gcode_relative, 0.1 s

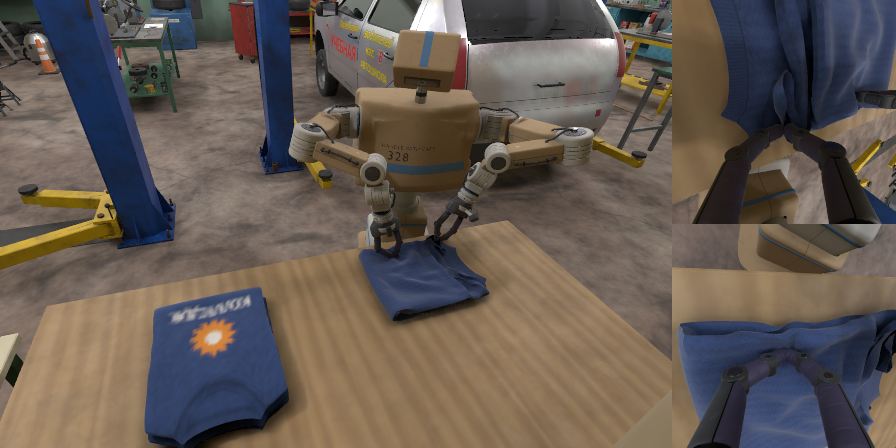R 389 -99 806, -2 26 -97, -26 93 26, 0, tips 0 -5 146, 0 5 148. L 317 66 822, 18 -44 -88, 24 -85 47, 0, tips 0 7 148, 0 -7 148. Base. Camera 1287 -285 1574, -81 1 -59, 0 100 2

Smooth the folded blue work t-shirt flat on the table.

T2 G91 G1 X-1.7 Y2.4 Z-1.4 A-1.9 B-0.5 C-0.5 S0.0
